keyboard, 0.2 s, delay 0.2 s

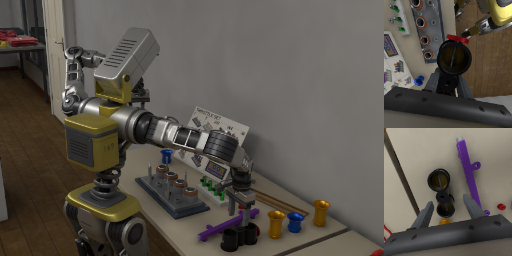R 188 829 1408, -2 100 1, -53 -2 85, 70. L -229 588 1834, 1 100 0, -98 1 -18, 37. Base. Camera 931, 1 33 95, 100 -2 0

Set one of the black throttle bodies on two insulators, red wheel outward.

R> f1 s1 L> x36
